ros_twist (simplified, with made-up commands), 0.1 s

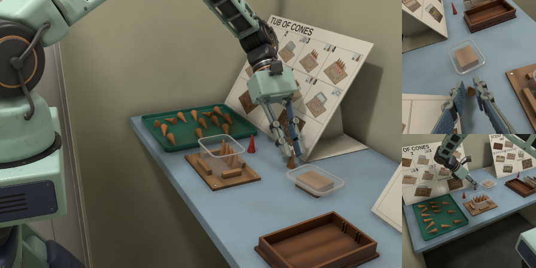R 584 82 48, 5 -67 -75, -100 -7 0, 22. Camera 128 -667 476, 28 86 -42, 95 -31 0

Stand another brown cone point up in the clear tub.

twist: {linear: {x: -0.001, y: -0.003, z: 0.018}, angular: {x: 1.03, y: 0.04, z: -0.03}}
gripper: {position: 0.022}
